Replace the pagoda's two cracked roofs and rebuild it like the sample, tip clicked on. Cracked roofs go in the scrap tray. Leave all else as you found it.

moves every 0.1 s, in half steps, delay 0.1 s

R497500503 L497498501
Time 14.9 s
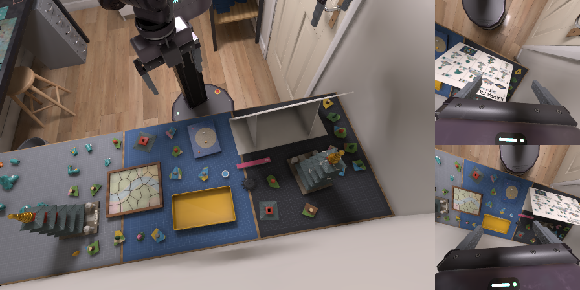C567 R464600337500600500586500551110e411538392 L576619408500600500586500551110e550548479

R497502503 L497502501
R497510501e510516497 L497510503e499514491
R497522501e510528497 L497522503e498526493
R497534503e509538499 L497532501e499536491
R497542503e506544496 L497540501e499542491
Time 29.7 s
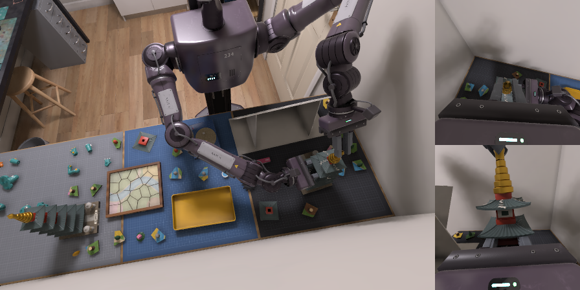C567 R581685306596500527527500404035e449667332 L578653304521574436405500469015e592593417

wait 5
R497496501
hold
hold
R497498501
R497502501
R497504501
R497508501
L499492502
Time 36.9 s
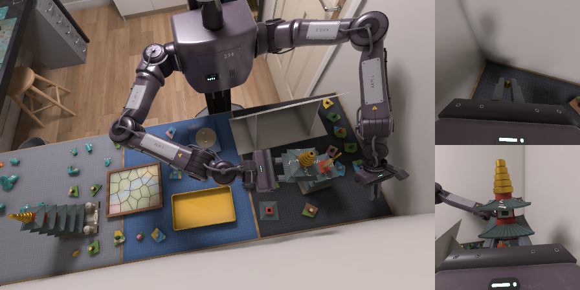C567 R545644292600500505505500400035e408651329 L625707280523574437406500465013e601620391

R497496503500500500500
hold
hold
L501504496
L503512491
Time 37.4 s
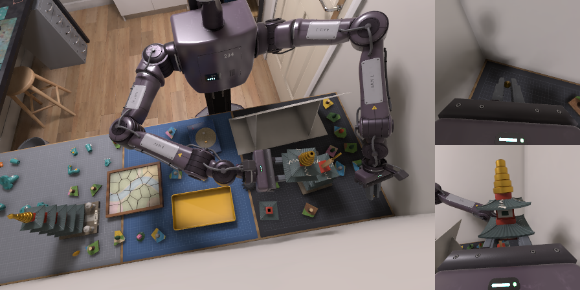C567 R545644292600500505505500400035e408651329 L625708279523574437406500465013e601620390

L504526482
R497498501 L506536479
L505540487
L501536498
L497528501
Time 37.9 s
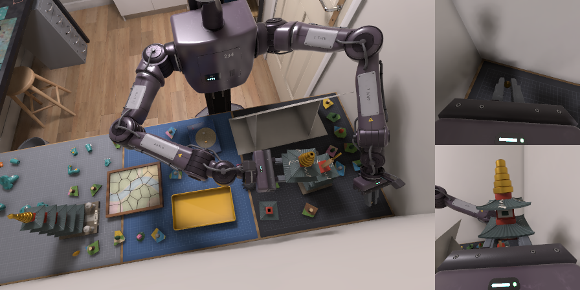C567 R545644292600500505505500400035e408651329 L627718275523574437406500465013e599626384

L499518502500498500513e487510478
L499510502e484502479
L497506503e487500483
hold
hold
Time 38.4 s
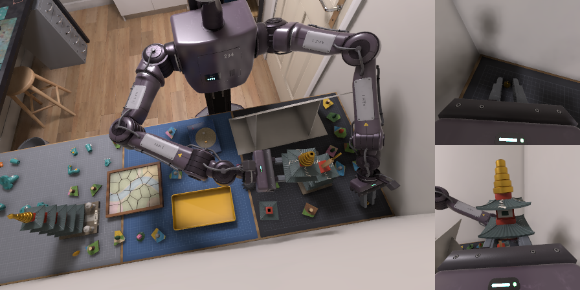C567 R545644292600500505505500400035e408651329 L627722275524575438407500464026e597627381

hold
hold
hold
L497486503
L495472507
L494454511
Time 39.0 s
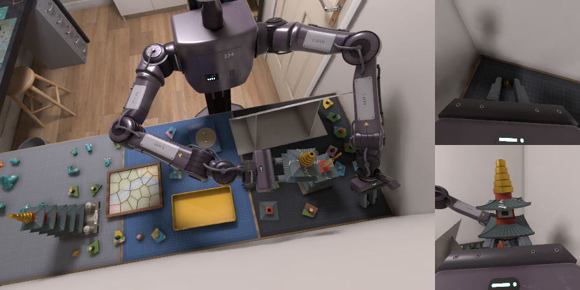C567 R545644292600500505505500400035e408651329 L627720275523575438407500464026e597626381

L494442515
L492430521
L489424530501502498500
L486430548
L486440567502502501500
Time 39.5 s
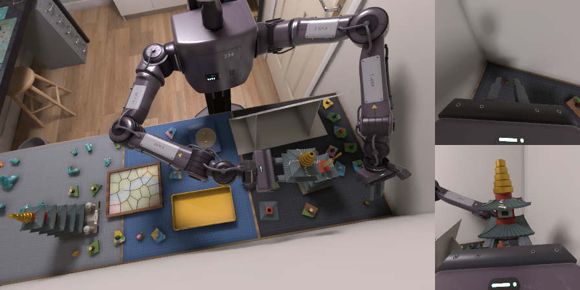C567 R545644292600500505505500400035e408651329 L624701283524574437406501465026e599613394

L485444582504502501500
L484448588504502501531
L484450590504502501500
L483450587504502501500
L478450583504502501500
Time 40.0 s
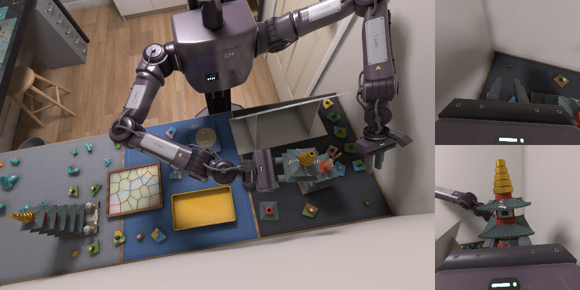C567 R545644292600500505505500400035e408651329 L620687306521576439405500467040e603608420

L470454576504502501500
L452462555504502500500
L435472531504504500500
L417480510
L403484496502502501500
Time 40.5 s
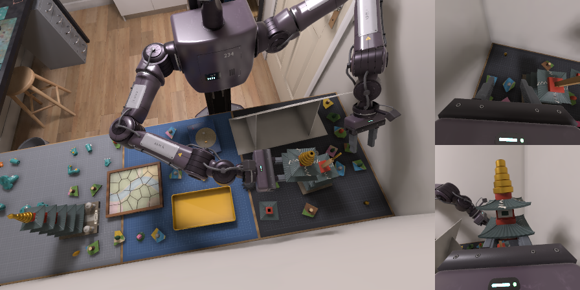C567 R545644292600500505505500400035e409651329 L608679318519578440405500470057e602606433

L398486492
L399486490500504500500
L407486491
L419488494
L440490495
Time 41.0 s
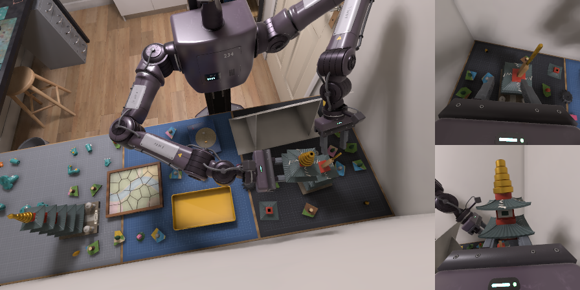C567 R545644292600500505505500400035e409651329 L580675315518578440404501472057e594595422

L463494497500502500500e493496478
L483496500
hold
hold
hold
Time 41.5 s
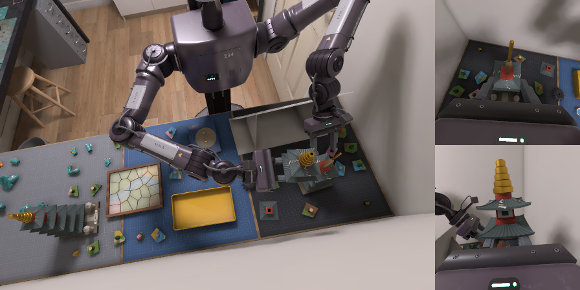C567 R545644292600500505505500400035e409651329 L575674314518578440404501473057e593595420

hold
hold
L499498502
L501498503
hold
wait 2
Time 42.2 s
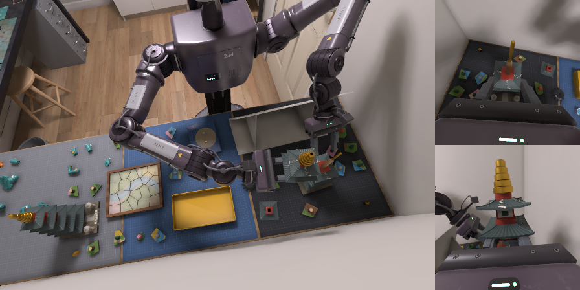C567 R545644292600500505505500400035e409651329 L575674314518578440404501473057e593595420

L500506496
L502516490e511514476
L505528481e518524464
L508536473e512520457
L506536472499502502500e503512458
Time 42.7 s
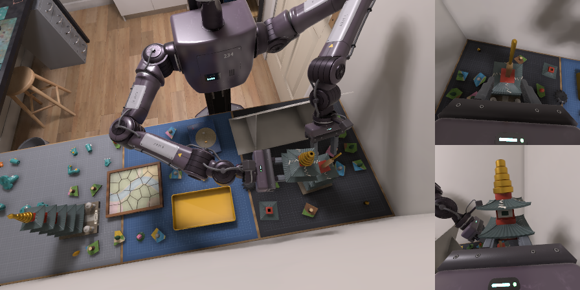C567 R545644292600500505505500400035e409651329 L577681310517578440404501473057e596599414

L505530476e499508463
L502522484e500512470
L500516487500500500460e505516476
L502512490500500500460
L501510492500500500460
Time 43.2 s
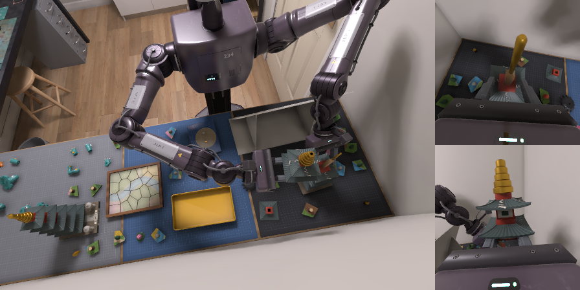C567 R545644292600500505505500400035e409651329 L578687305517578440404500473057e597601408

hold
L499500502498500499460
L499498504498500499460
hold
hold
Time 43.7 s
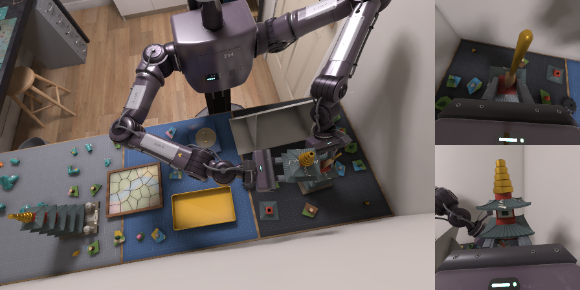C567 R545644292600500505505500400035e409651329 L578688304517578440404500473039e597602407

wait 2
L499488502
L499478502
L499462502
L499448504
L499434502
L499422502
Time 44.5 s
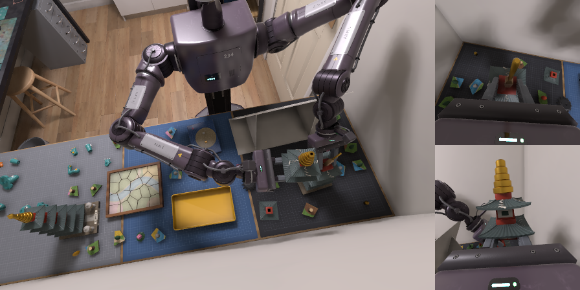C567 R545644292600500505505500400035e409651329 L578681304516578440404500473039e596600410

L499416504
L499416504
L499418502
L497416501e489488500
L497422501e496496494
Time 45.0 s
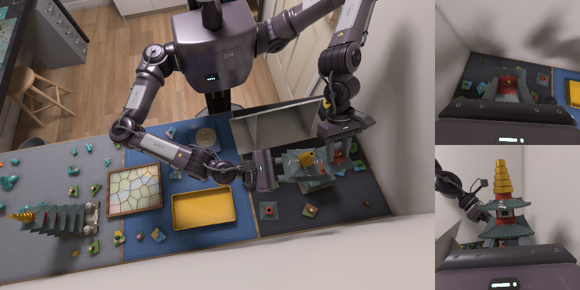C567 R545644292600500505505500400035e409651329 L579659304516578440404500473039e592594416

L497430501e491492495
L497446501
L497466503
L497484503
hold
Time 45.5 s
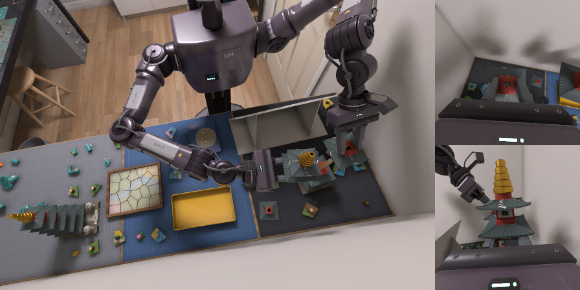C567 R545644292600500505505500400035e409651329 L578642304517578440404500473039e590592417

L499498502
hold
B500499499
B500494493
B500485481
L491496501501500498500 B499474466
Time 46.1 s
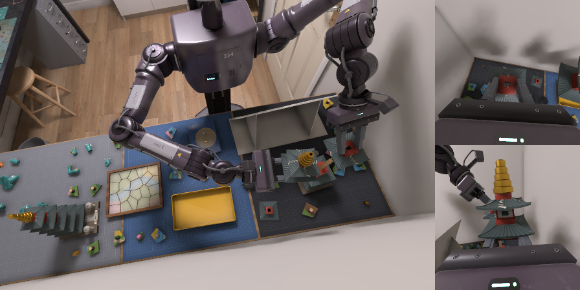C567 R544644291600500504504500400035e407651329 L577642303516578440403500474039e589592416

B499465453
B498456443
B497450436
B497447431
B497446428
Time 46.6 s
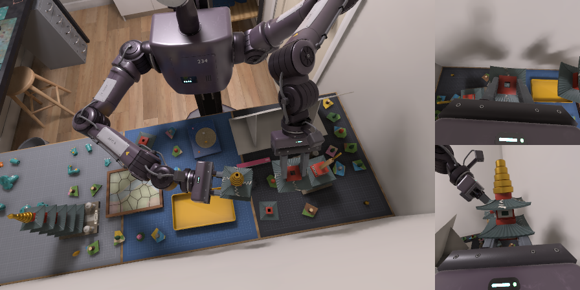C567 R488644278598500483483500402035e358651348 L523642282503578438400500495039e556591388

B496445428
B496448432
B497453438
B498459446
B499468457
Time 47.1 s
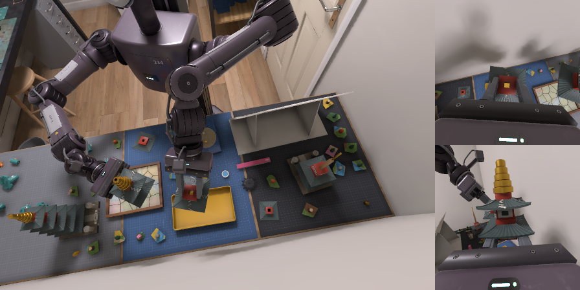C567 R420644279591500458458500409035e314651378 L455642274487578439402501521039e516592368

B499477470
B500488484
hold
hold
L504500500
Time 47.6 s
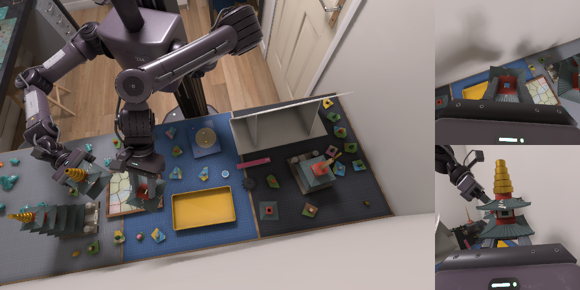C567 R400644283587500451451500413035e305651387 L435642275483578440404501529039e506592365

hold
hold
hold
hold
hold
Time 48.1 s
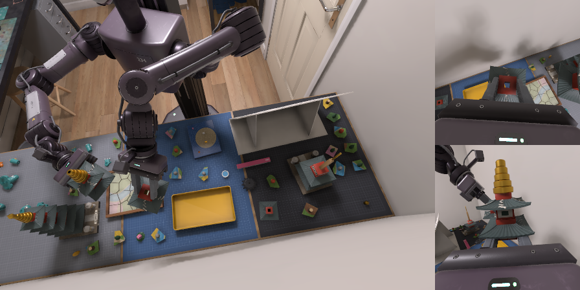C567 R400644283587500451451500413035e305651387 L435642275482578440404500529039e505592365

L508510503500498500500
L516524502500496500500
L532546501500492500500
L546568502500490500500
L555582501500488500500
